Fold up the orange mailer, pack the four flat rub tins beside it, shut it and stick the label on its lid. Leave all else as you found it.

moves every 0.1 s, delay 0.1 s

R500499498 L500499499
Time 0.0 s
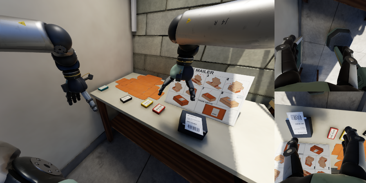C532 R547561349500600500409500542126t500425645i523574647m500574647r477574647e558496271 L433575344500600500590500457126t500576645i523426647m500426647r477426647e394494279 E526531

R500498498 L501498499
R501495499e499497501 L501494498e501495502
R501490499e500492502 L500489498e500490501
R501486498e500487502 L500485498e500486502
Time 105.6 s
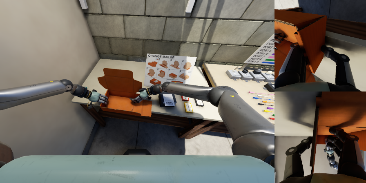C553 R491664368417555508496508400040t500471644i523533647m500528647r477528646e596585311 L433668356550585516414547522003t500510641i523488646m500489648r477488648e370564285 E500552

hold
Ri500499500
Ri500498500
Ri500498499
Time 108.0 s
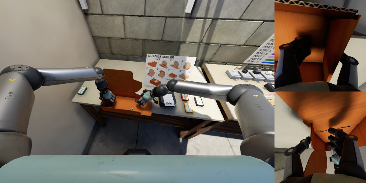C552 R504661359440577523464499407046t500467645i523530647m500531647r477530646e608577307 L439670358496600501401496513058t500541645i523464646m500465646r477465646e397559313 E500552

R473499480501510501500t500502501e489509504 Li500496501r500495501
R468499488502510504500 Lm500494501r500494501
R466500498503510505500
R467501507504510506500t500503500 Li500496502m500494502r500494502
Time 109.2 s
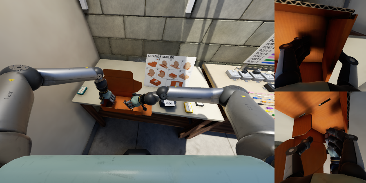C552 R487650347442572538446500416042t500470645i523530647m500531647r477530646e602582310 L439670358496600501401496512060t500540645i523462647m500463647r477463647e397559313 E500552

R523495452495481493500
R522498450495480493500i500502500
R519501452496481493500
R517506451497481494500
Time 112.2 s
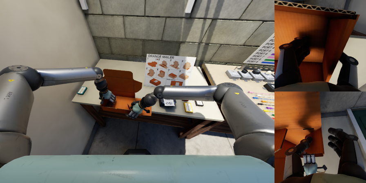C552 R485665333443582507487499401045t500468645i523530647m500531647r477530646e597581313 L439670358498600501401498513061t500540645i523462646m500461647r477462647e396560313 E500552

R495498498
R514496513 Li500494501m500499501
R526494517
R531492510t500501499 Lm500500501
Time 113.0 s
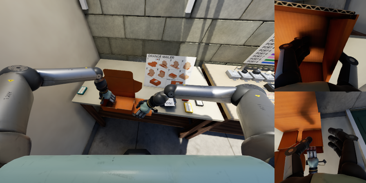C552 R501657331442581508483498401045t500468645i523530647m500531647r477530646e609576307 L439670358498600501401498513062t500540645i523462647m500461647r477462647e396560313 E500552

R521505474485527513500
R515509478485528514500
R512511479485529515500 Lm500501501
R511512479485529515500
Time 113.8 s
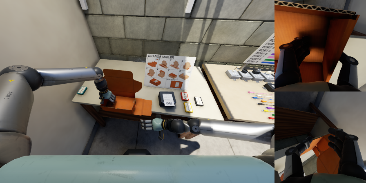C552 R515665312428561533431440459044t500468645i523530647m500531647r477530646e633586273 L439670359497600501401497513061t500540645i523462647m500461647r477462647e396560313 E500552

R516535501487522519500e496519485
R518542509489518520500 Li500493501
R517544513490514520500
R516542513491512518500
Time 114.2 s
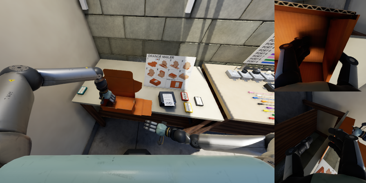C552 R523682313424546545445417493044t500468645i523530647m500531647r477530646e632595265 L439670359497600501401497513061t500540645i523462647m500461647r477462647e396560313 E500552

R509525508495508510500
R502508502499503503500 Lr500495500
Lm500502500
hold
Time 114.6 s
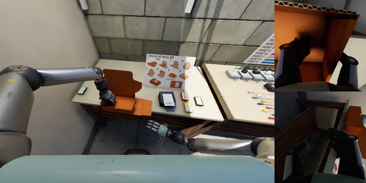C552 R526691316422539549457410503044t500468645i523530647m500530647r477530646e627603263 L439670359498600501401497513061t500540645i523462647m500462647r477462647e396560313 E500552

hold
Lm500502501r500495501
R500500507 Li500492501
R501501518500499500500 L499512498
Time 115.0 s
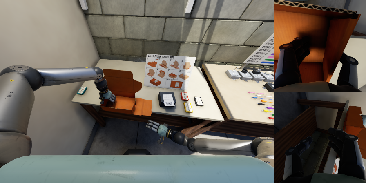C552 R526691317422539549457410503044t500468645i523530647m500530647r477530646e627603263 L439670359497600500401497513061t500540645i523462646m500462646r477462646e396560313 E500552

R501500526
R501500529500499501500
R502491523500497498500
R501473514500495493500
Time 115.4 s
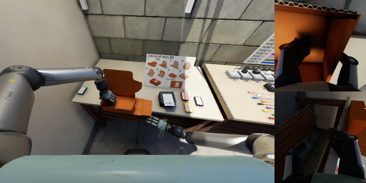C552 R527690327421538548457410502044t500468645i523530647m500530647r477530646e625603267 L439670359498600500401498513061t500540645i523462646m500462646r477462646e396560313 E500552

R501462507498492489500e519463513
R499459505496490486500
R495459507495489485500r500500501 Li500491501
R490460508494490487500
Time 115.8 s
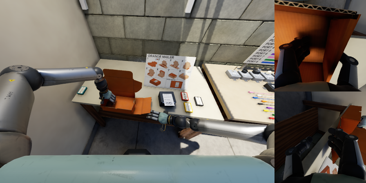C552 R527675331424553537442418498044t500468645i523530647m500530647r477530646e631590272 L439670359498600500401498513061t500540645i523463646m500462646r477462646e396560313 E500552

R486460511493491489500 Lr500495502
R482464514492491491500
R478467518492492492500r500501500
R475471521492493492500e476485544
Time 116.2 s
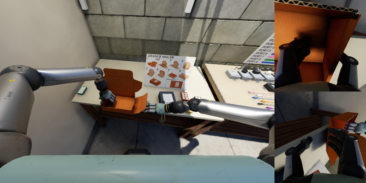C552 R521659335429567521431428497044t500468645i523530647m500530647r477529647e631580281 L439670359498600501401497513060t500540645i523462646m500462646r477462646e396560313 E500552

R473475522492495491500 Li500491501
R470479524492497491500r500502500
R467484521492501490500 Lr500494501
R464489516493505488500
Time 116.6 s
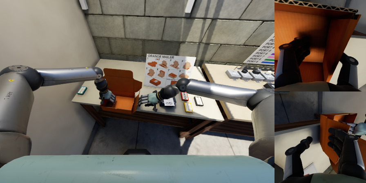C552 R510649344438578509422437501044t500468645i523530647m500530647r477529647e619574299 L439670359498600501401498513060t500540645i523462646m500462646r477462646e396560313 E500552

R465495511494505488500
R468500508496504488500 Lm500502502r500494502
R472506506497503487500r500502500 Lr500494502
R475512505498501487500r500503500
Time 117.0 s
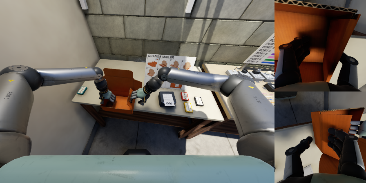C552 R496647348453588506412453511043t500468645i523530646m500529646r477528646e599571315 L439670359498600501401498513060t500540645i523461646m500462647r477462647e396560313 E500552

R480512504499500490500 L499513498i500493501
R489507502499500495500r500504500e478496508 Lm500501501r500493501
Li500495501
L499513498r500493501
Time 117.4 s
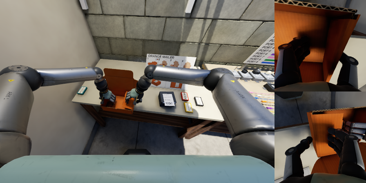C552 R490651349464593504408464512042t500468645i523530646m500529646r477531646e584569322 L440670359498600501401498513060t500540645i523459647m500462647r477462647e397560313 E500552

Rm500503501r500499500 Li500496501
R499506501500500496500t500504500i500496500m500497500r500497500 Li500497501r500493501
R497515503499500490500t500505500i500495500m500496500r500496500 L499512498
R497522505498500484500t500505500i500495500m500495500r500496500 L498511498i500498501
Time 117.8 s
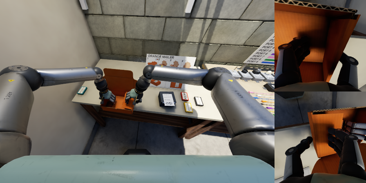C552 R489653349468595504406468512042t500470645i523529647m500529647r477530646e581568323 L439670359498600501401498513060t500540645i523459647m500462647r477462647e396560313 E500552

R498525505497500478500t500505500i500495500m500495500r500496500
R499523503497500478500t500505500i500501500m500501500r500496500e434494505 Li500499501
R500521500498500482500t500505500i500501500r500496500e444493500 Lm500502500
R502516500499500487500t500505500m500502500r500496500e457494498 L499511498i500501500r500493500
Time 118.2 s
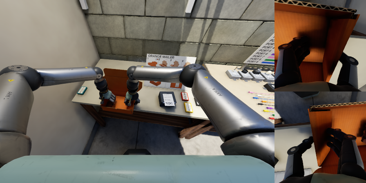C552 R489663351496600500401497513033t500475645i523526647m500526646r477526646e559566326 L440670358498600501401498513061t500540645i523459647m500462647r477462647e397560313 E500552

R503507500499500492500t500505500r500501500e472494498 Lm500502500
R503502500499500495500t500504499i500498500m500498500r500499500e483495498 Li500502500
R502500500500500497500t500511496i500493499m500493499r500494499 Li500503501
R501500500t500518491i500488497m500489497r500489497e492494500 Lr500493501
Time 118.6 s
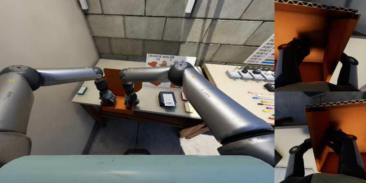C552 R490665351508600499401508513029t500480645i523527647m500527646r477526646e545563325 L440670358498600500401498513061t500540645i523459646m500462646r477462646e397560313 E500552

R501499500500500499500t500519491i500488497m500488497r500488497e493492500 Li500503501
R501498500500500499500t500519492i500488497m500489497r500488497e494494500 Li500504501
R500497500e496495500
Re497495500 Li500505501
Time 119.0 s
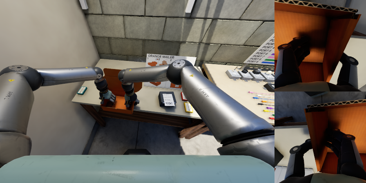C552 R491666350510600499401510513020t500484643i523522646m500522646r477522646e543561324 L440670358498600500401498513060t500540645i523459646m500462646r477462646e397560313 E500552

Rt500519492m500491498r500489498
Ri500491497r500490497 Li500506501m500501501
Ri500491497m500492498r500490497
R498497500500500500500t500518491m500492498r500490497 Li500506501
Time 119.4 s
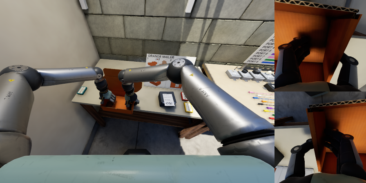C552 R491666350510599499401510513013t500487643i523518645m500518645r477518645e542560324 L440670358498600500401498513059t500540645i523460646m500463646r477462646e396560313 E500552

Rt500518491i500492498 Li500506501
R498497500 Lr500493501
R499497500t500518492 Li500506501m500499501r500493502
R500497500m500494499r500492498 Li500507501
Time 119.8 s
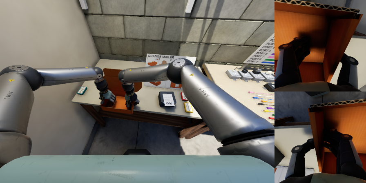C552 R491666350510599499401510513008t500489643i523515645m500515645r477515645e543560325 L440670358498600500401498513059t500540645i523461647m500463646r477462646e396560313 E500552

Rt500517492i500494499
R498496500t500516492i500493498m500494498r500492497 L497512498m500498501
R498496500t500517492m500493498r500491497
R499496500i500492498 Li500508501
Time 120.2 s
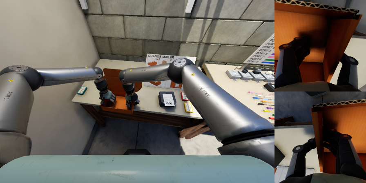C552 R492665350510599499401510513005t500491643i523514645m500514645r477514645e543560325 L440670358498600500401498513059t500540645i523461647m500463647r477462647e396560313 E500552

R499496500t500517491
Ri500491497m500492497r500490496 Lm500497500
Rt500518491m500491497r500489496 Li500509500m500497501
Lr500493501
hold
R499497500500500501500t500516491i500492497m500493497r500490496 Lm500496500
R501498499505498508500t500514493i500493498m500494498r500491497 Li500510500
